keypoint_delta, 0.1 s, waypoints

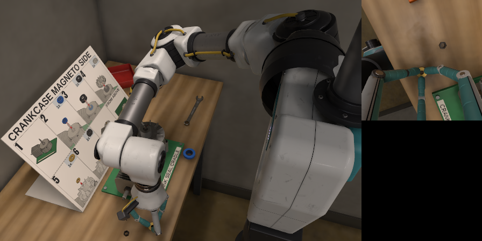R -74 799 395, -1 100 0, -36 0 93, 11, tips 0 -10 199, 10 6 199, -11 6 199. Base. Camera 815, 0 71 70, 100 0 0

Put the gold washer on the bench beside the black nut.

R499500499502501498500500506t500492500i505502500m496503500 B500499500
